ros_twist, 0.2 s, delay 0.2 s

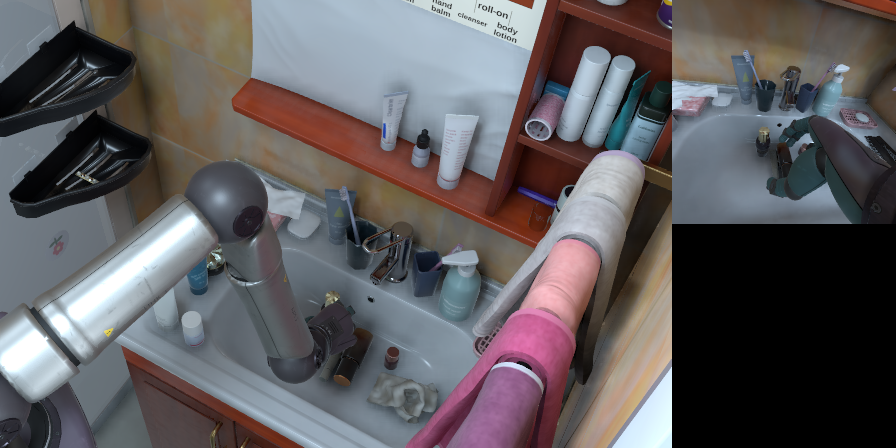R 576 85 198, 2 43 -90, 100 4 4, 57, tips 15 11 125, 24 82 125, 6 83 125, -10 40 66, -21 39 59. Camera 113 -543 1542, 37 47 -80, 82 -57 4

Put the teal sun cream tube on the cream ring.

twist: {linear: {x: -0.142, y: 0.175, z: 0.037}, angular: {x: 0.63, y: 0.04, z: -0.12}}
gripper: {position: 0.057}
thumb: {thumb_x: 0.000, thumb_y: 0.000, thumb_z: 0.000}
index: {index_x: 0.000, index_y: 0.000, index_z: 0.000}
middle: {middle_x: 0.000, middle_y: 0.000, middle_z: 0.000}
ring: {ring_x: 0.000, ring_y: 0.000, ring_z: 0.000}
little: {little_x: 0.000, little_y: 0.000, little_z: 0.000}
